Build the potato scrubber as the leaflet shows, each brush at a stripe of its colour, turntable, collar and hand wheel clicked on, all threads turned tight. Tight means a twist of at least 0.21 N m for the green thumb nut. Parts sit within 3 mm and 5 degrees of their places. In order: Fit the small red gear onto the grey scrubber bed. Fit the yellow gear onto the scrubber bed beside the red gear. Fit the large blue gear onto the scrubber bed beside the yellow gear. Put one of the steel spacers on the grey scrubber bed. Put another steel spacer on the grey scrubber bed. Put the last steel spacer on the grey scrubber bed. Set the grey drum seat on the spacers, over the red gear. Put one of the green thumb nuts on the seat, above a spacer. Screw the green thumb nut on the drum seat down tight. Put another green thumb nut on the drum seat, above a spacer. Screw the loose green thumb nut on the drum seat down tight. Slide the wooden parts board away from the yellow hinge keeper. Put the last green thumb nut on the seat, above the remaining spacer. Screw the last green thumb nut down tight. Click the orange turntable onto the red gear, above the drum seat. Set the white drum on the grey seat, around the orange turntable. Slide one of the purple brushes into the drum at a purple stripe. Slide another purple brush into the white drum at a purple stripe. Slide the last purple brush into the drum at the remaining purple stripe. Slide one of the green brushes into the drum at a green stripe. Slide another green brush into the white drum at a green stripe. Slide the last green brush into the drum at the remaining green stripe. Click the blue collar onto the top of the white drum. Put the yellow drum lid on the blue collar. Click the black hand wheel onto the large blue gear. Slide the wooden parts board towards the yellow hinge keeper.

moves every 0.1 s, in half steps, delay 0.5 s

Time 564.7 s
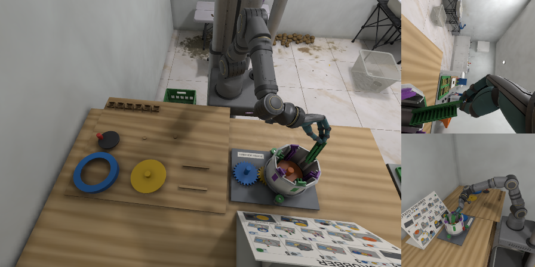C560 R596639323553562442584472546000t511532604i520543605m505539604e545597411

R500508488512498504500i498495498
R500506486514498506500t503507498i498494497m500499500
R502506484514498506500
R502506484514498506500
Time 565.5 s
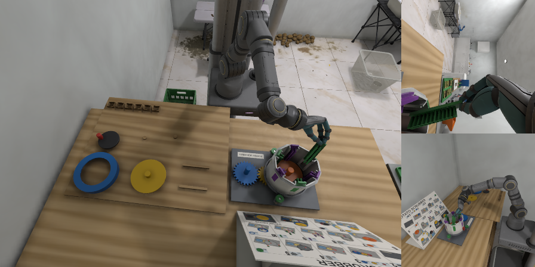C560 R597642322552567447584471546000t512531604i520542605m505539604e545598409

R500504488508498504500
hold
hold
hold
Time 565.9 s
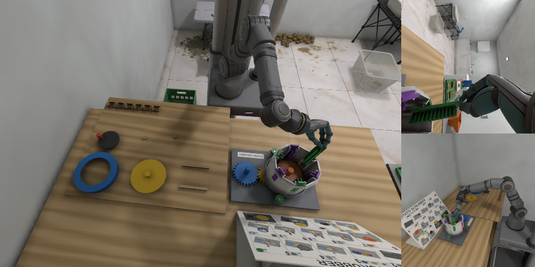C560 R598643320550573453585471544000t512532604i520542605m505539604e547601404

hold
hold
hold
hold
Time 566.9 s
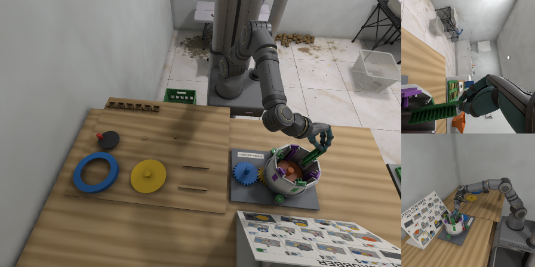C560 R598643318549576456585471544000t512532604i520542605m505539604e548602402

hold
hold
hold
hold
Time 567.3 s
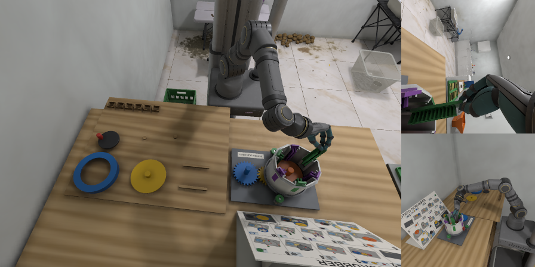C560 R598643318549576456585471544000t512532604i520542605m505539604e548602402

R496494498502506498500
R492490498502514498500
R490484496502520496500
R490482496502522496500
R494480494504524496500
R496478494504524496500
R498476494506524496500
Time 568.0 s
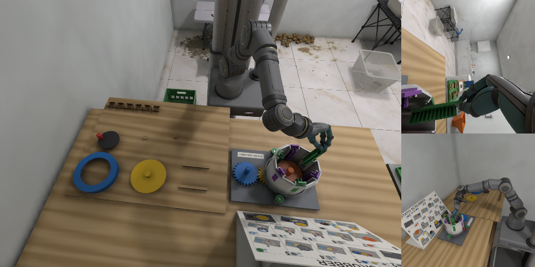C560 R598643318548576456585470543000t512532604i520542605m505539604e548602402

R498476494506524496500t504507498i498493498
R498478494506524496500
R500480494506524496500
R500484494506522494500
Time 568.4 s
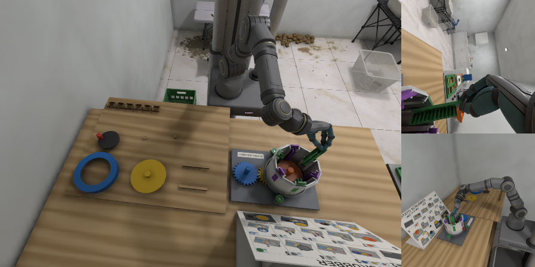C560 R596640317544576451590468531000t512532604i520542605m505539604e547600406

R502486494508522492500
R502488494510522492500
R502488494510522492500
R502488494510520492500
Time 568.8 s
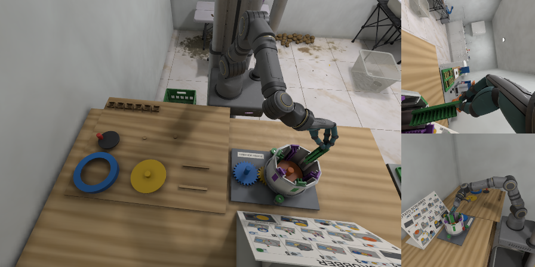C560 R596637316540576449592465520000t512531604i521542605m505539604e546599409

R502488494508520492500
R502492496506514494500
hold
hold
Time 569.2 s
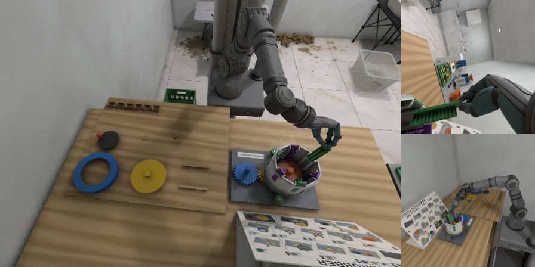C560 R597635315536577448592461506000t512531605i521541605m505539604e546597412

hold
hold
R500502502500504500500
R504504506502506500500
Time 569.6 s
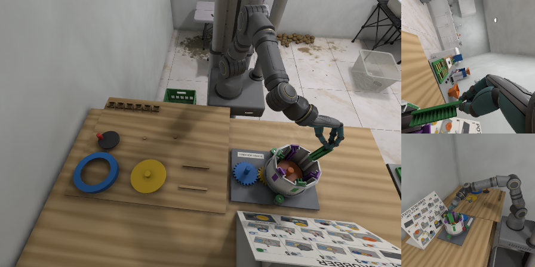C560 R597634314534578447591458496000t512531605i521541605m505539604e545597414

R506506508502508498500
R508506510502508498500
R504504506500508498500
R502502504
hold
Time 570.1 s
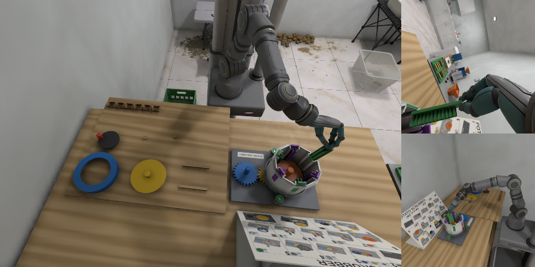C560 R597634314534578447590458495000t512531605i521541605m505539604e545597414

R500498500500500500500
hold
Rt504508498
R498500500
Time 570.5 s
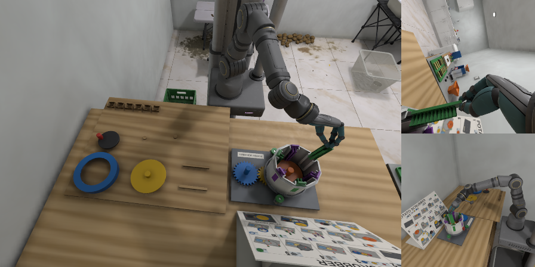C560 R598635316532578446590457491000t512531605i521541605m505539604e545596416

R498502500
R498504500
R500506498
R500506498
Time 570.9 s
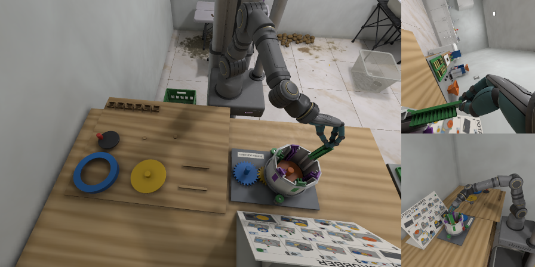C560 R599635316532578446590457491000t512531605i521541605m505539604e545596417

R500508498
R498508498
R498508500
R498508500
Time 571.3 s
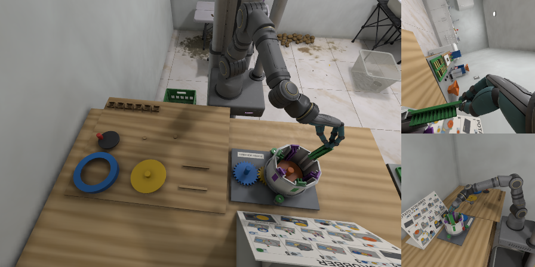C560 R599635316532578446590457491000t512531605i521541605m505539604e545596417

hold
hold
hold
hold
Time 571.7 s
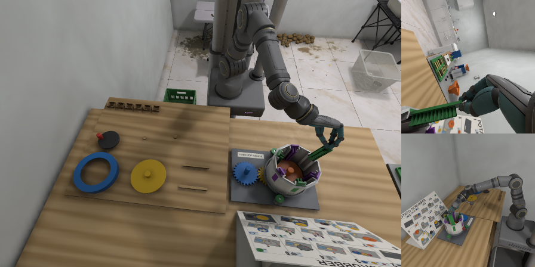C560 R599637316532578446590457491000t512531605i521541605m505539604e545596416

hold
hold
hold
hold
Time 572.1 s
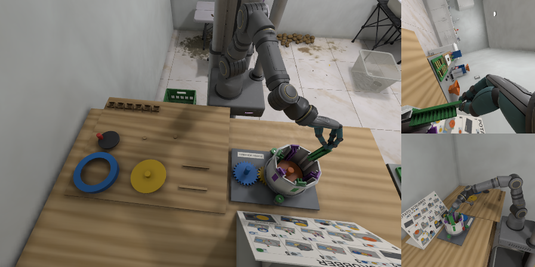C560 R599638316532578446590457491000t512531605i521541605m505539604e545596416

hold
R496502502498500498500
R494504506
R494508510496500498500
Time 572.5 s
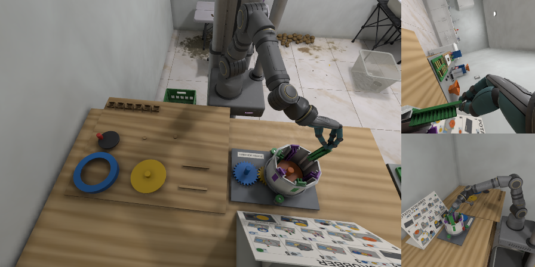C560 R599638316532578446590457491000t512531605i521541605m505539604e545596416

R494510510494500498500
R494514510494500498500
R494516508494500496500
R496522506
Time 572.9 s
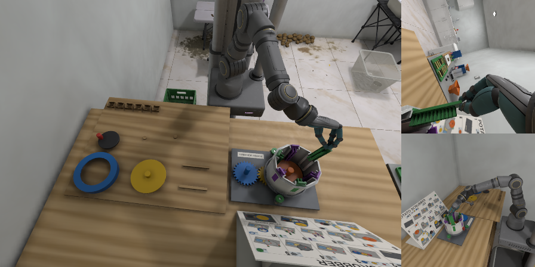C560 R599638316532578446590457491000t512531605i521541605m505539604e545596416

R496532504
R498544502
R498556500t505509497
R498560500
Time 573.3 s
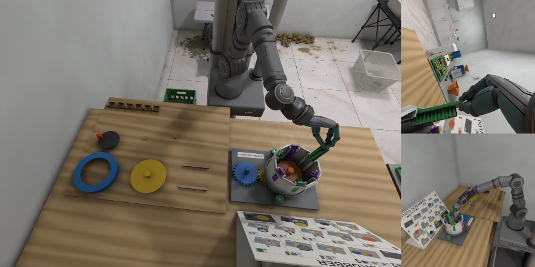C560 R598639317533576444589455492000t512531605i521541605m505539604e544595418

R498562498
R498556500
R498546500
R498530500
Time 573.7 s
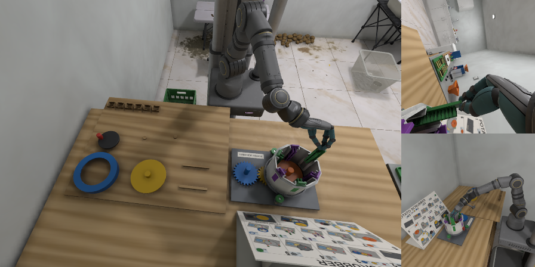C560 R598644318534575443589454493000t512531605i521541605m505539604e544595418

hold
hold
hold
hold
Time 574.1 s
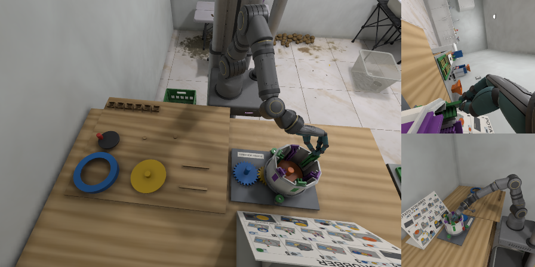C560 R598654318534575443589454493000t512531605i521542605m505539604e546597414

hold
hold
Rt503506498i498495498
Rt501502500i499498500
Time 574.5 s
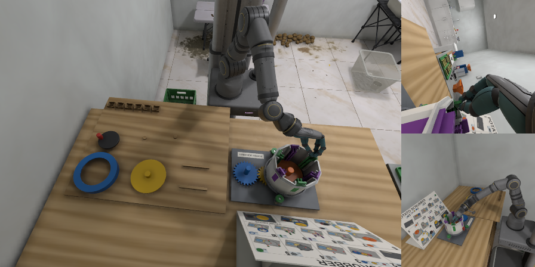C560 R598656318534575443589454493000t512531605i521542605m505539604e546597413

Rt500499500i500501500m500501500
Rt500499500m500502500
Rt501498499i500502500m500503500
Ri500502500m500503500
Rt501495500i500507500m500508501
Rt500493500i500511500m500511501
Rt500495500i499509500
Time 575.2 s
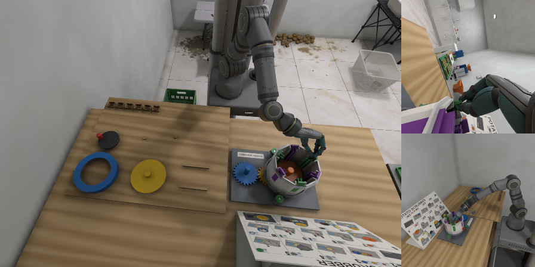C560 R598656318534575443589454493000t512530605i521542606m505539604e546597413

Rt500499500m500506501
hold
Rm501502501
hold
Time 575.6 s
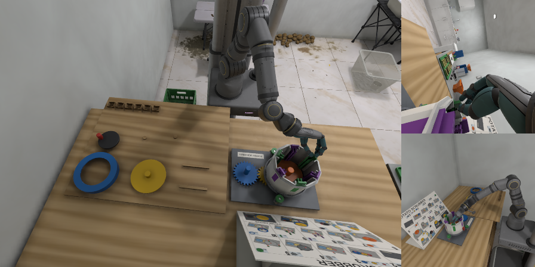C560 R598656318534575443589454493004t513528604i521545606m505543604e546597413

hold
hold
R500472500t500495500i500505500m500505500
R494444500500502500500t500489500i500511500m500511500
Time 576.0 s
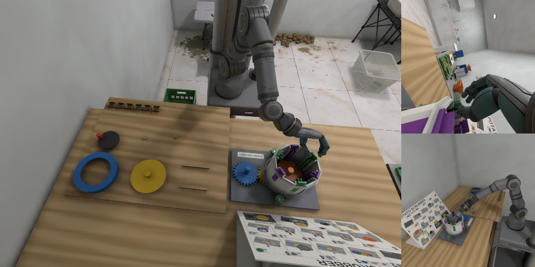C560 R598656318534575443589454493017t513524604i520554606m505553605e546597413

R472416502502510502500t500487500i500513500m500513500
R442406504504520502500
R408416505508534504500
R380436507512544504500
R366458507514550504500
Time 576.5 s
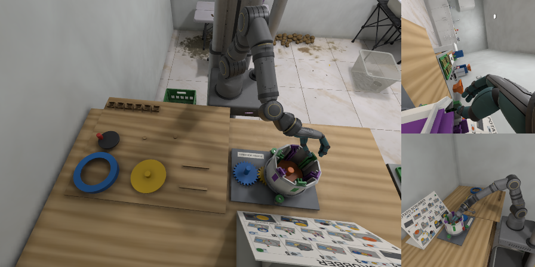C560 R598654318534575443589454493024t513521605i520558606m506558606e546597414

R360474509514552502500
R358482507514552502500
R356490507514552502500
R356494507516552502500
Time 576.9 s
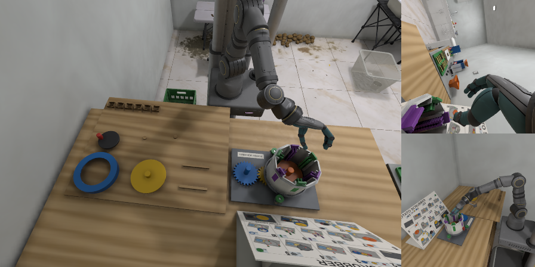C560 R589642319527577441588456482043t512512604i520567606m506567606e542595421

R356498507516552500500
R356500507516552498500
R356502505514554496500
R358504505514554496500
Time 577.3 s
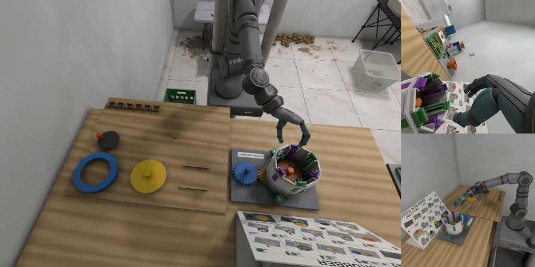C560 R568638320510581442580459456044t512511604i520567606m506567606e538593432

R358506505514554496500
R356508505514552494500
R356510505514552494500
R354512505512552492500
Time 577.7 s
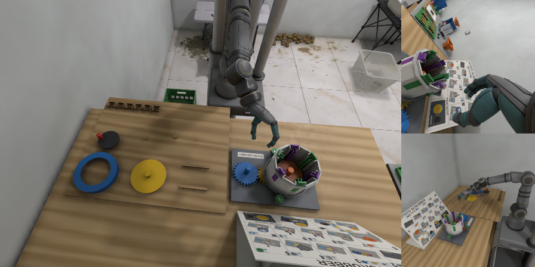C560 R543638321494586450562464431044t512511604i520567606m506567606e536593438

R354512505512552492500
R354514505512552490500
R354516505510552490500
R354518505510552490500
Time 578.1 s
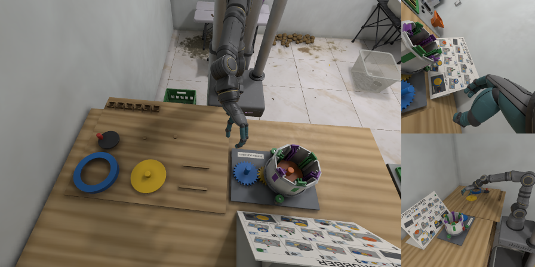C560 R524639323485589458543468416044t512511604i520567606m506567606e537593438

R354520505508554490500
R352522507508554488500
R354524505506554488500
R352526507506552486500
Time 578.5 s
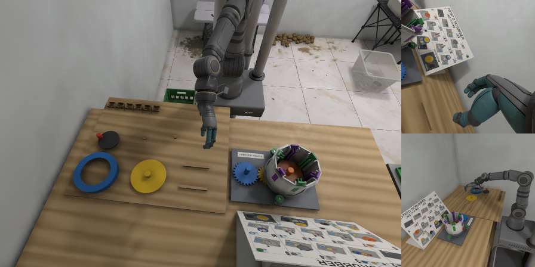C560 R501641324479593469516472405044t512511604i520567606m506567606e537593434

R354530507504552486500
R352532507504552486500
R354536507502552486500
R354542507502552488500e451552408
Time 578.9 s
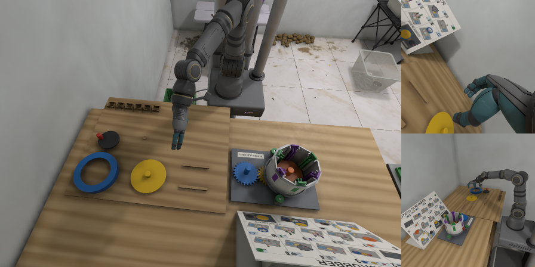C560 R479644325478595479488476404044t513511604i520567606m506567606e534594425

R354548507500552488500
R354556507500552488500
R358564505498550486500
R366578507498548488500
